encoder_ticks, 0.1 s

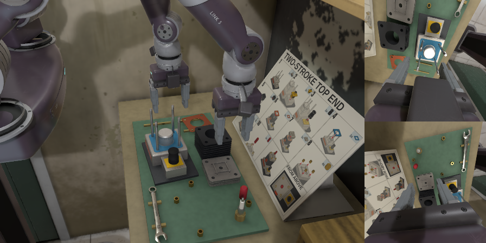R joints -5 39 26 72 0 42 -85, 528 -149 219, 0 0 -100, -100 0 0, 55. L joints -21 32 26 98 0 23 -64, 416 51 195, 1 0 -100, -100 -9 -1, 76. Torso joints 859. Base. Camera 291 -697 677, 17 80 -58, 98 -21 0
1993,2495,2345,2870,2052,2528,1077,55,1807,2409,2346,3165,2050,2314,1324,76,859,0,0,2048

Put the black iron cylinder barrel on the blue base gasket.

1993,2497,2344,2868,2052,2529,1077,55,1821,2462,2289,3067,2047,2422,1307,57,859,0,0,2048
